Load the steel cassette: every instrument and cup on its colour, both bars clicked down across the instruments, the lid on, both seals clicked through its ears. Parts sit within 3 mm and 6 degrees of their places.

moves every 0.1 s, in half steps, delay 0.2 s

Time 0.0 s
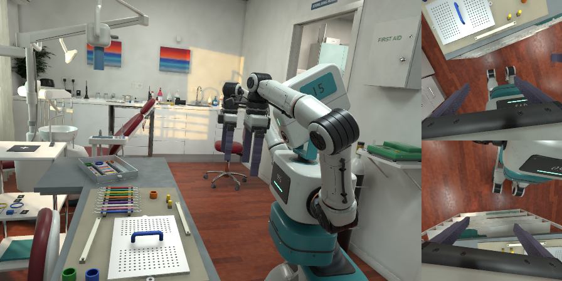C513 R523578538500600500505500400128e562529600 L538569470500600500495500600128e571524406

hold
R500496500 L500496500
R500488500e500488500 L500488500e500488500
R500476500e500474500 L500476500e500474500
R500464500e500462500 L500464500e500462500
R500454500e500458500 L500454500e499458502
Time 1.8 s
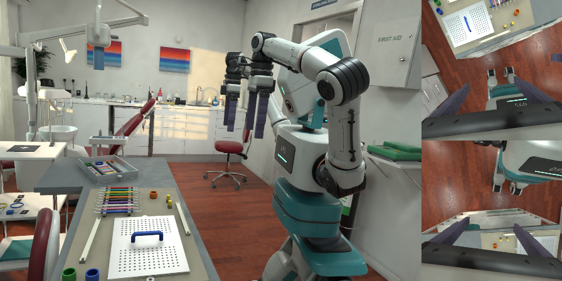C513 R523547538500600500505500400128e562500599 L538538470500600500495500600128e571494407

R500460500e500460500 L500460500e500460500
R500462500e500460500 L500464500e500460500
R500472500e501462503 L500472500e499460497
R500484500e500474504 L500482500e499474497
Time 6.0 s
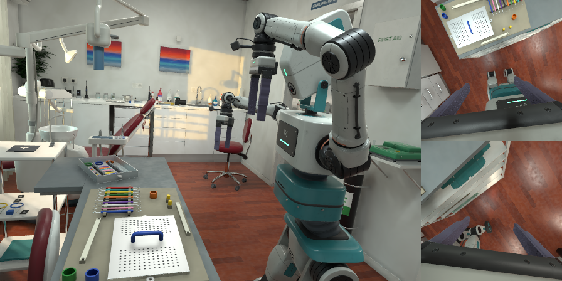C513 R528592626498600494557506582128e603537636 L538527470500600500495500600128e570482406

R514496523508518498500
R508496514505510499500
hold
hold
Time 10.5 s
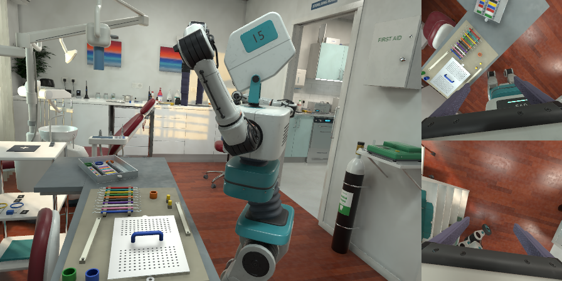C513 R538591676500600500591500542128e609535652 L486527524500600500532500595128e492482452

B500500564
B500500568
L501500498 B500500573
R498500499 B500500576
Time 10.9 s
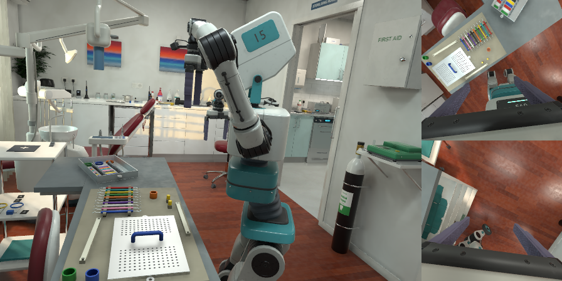C513 R506591667500600500579500561128e583535659 L488527507500600500511500599128e507482440

B500500579
B500500581
B500500583
B500500583
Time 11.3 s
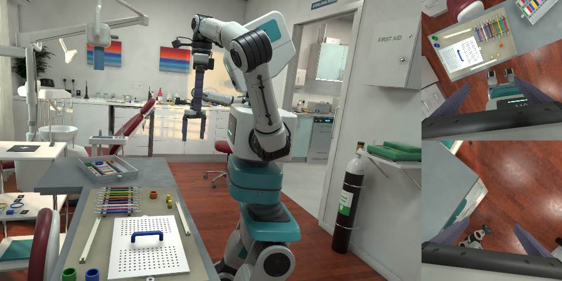C513 R477591652500600500565500576128e550535660 L494527492500600500489500599128e529482429

B500500584
B500500584
B500500583
B500500582
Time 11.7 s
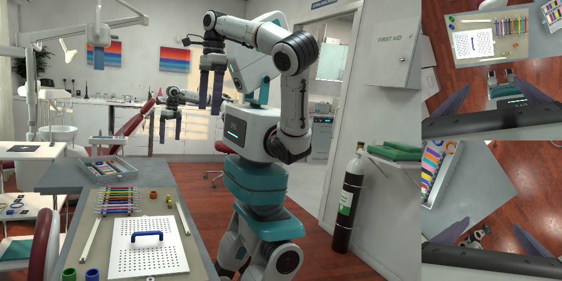C513 R447591626500600500543500590128e517535653 L504527475500600500464500593128e555482424

B500500580
B500500578
B500500574
B500500571
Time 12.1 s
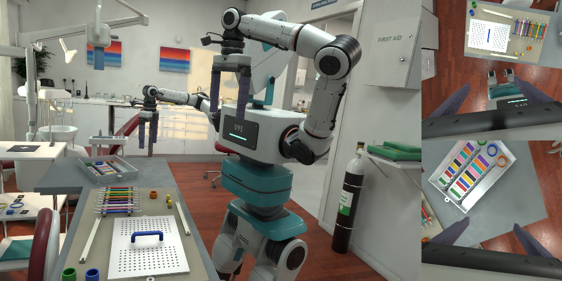C513 R426591595500600500520500598128e487535638 L518527463500600500443500582128e580482425

B500500567
B500500563
R499500502 B500500558
B500500552
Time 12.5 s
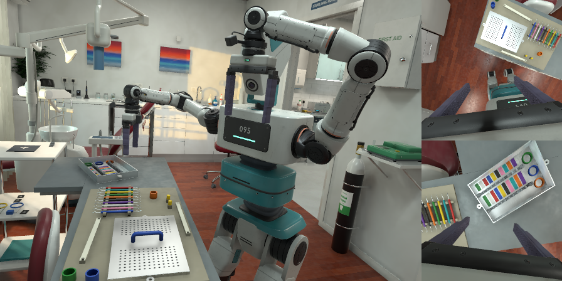C513 R415591566500600500500500600128e465535620 L532527455500600500427500569128e600482431

B500500546
B500500541
R502500501 B500500535
L498500499 B500500528
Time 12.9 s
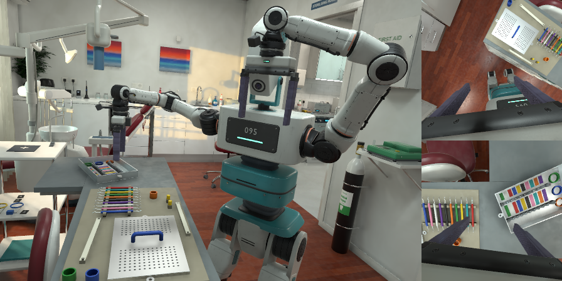C513 R410591542500600500484500599128e453535605 L543527451500600500417500556128e613482438

R499500502 B500500520
R499500502 B500500514
L499500502 B500500507
hold
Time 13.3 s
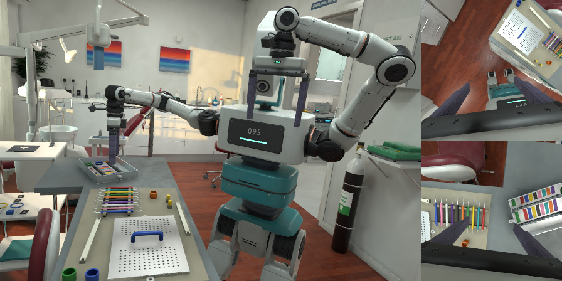C513 R409591534500600500478500598128e448535598 L547527450500600500414500551128e618482441

hold
hold
hold
R506508490500500500460
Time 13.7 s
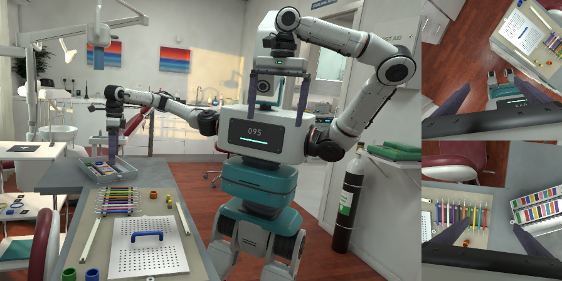C513 R409591534500600500478500598128e448535598 L547527450500600500414500551128e619482442

R515518476500500500460
R527532456500498500460
R537542440500498500500
R543550430500496500460
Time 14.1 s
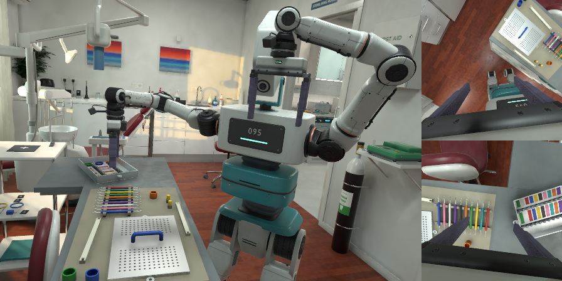C513 R412595529500600500478500598118e446536596 L547527450500600500414500551128e619482442

R543554430500498500460
R534558444500498500460
R524556461498498499460
R513544480498500499474
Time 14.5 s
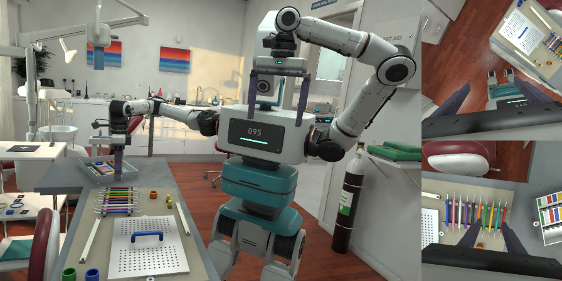C513 R421606515500600501476499597040e439541587 L547527450500600500414500551128e619482442

R504530493
R501518498
R500508500
R500504500
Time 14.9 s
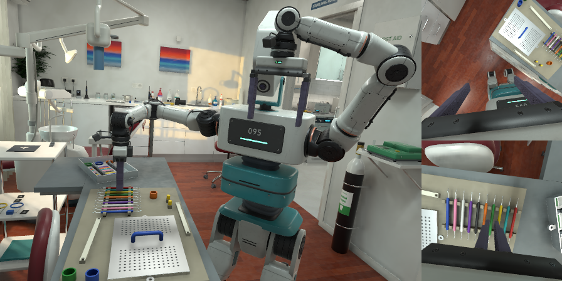C513 R423614512500600500476500597014e437543585 L547527450500600500414500551128e619482442

hold
R500500500
hold
R500500500
R498512499500498500500
R498522499
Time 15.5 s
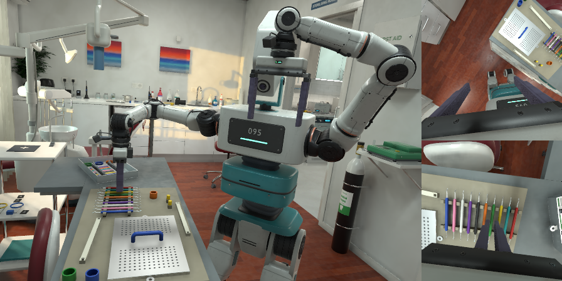C513 R423614512500600500476500597014e437543586 L547527450500600500414500551128e619482442

R498526499
R498522499
R500514500
R500506500499500502500
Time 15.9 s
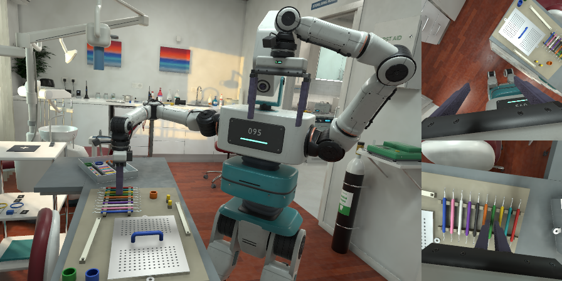C513 R422619512500600500475500597014e437543585 L547527450500600500414500551128e619482442

hold
hold
hold
R500502500500500500486
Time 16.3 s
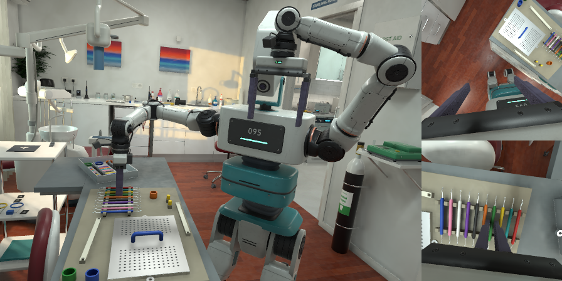C513 R422620512500600500475500597014e437543585 L547527450500600500414500551128e619482442

hold
hold
hold
hold
hold
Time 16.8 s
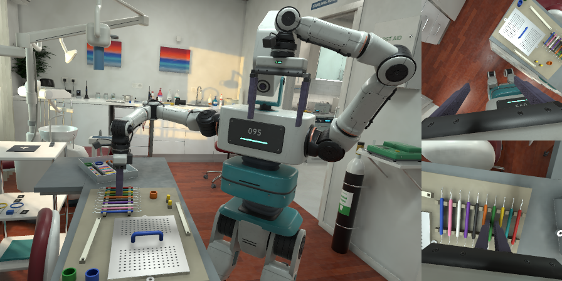C513 R422620512500600500475500597008e437543585 L547527450500600500414500551128e619482442

R500490500
R500476500
R498456508500498500500
R494434522500494500500
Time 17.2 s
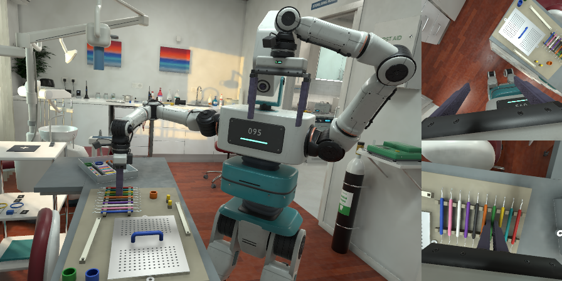C513 R422618512499600500475500597008e437543585 L547527450500600500414500551128e619482442

R485436544500490500500
R473466575501484498500e541466551
R466490594501480498500
R465498600500478500500
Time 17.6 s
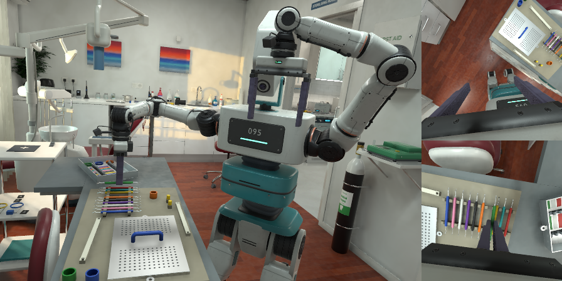C513 R419607522500600500468500595008e443537593 L547527450500600500414500551128e619482442

R465498600502478501500
R466500599502478501500
R466500599502478501500
R465500600502478501500e542492531
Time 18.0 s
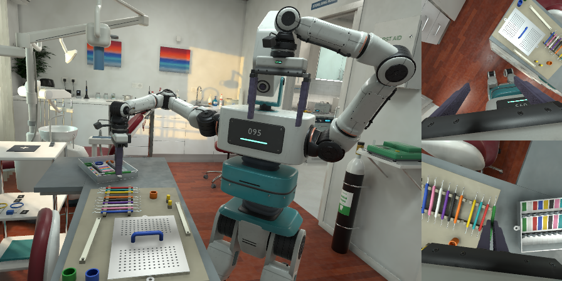C513 R412606541500600500454500589008e455529603 L547527450500600500414500551128e619482442

R467508592502478501500
R472522577500482500500
R481530554502488501500
R491528527502494501500
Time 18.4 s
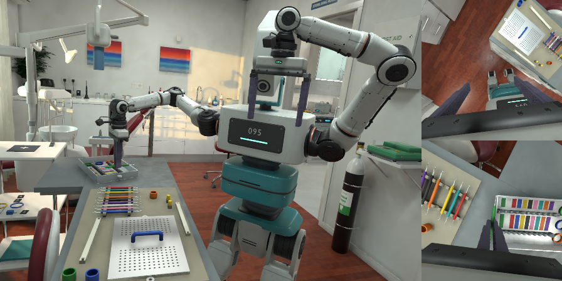C513 R404609563500600499440500580008e463528609 L547527450500600500414500551128e619482442

R498522508
R500514500
R500508500
hold
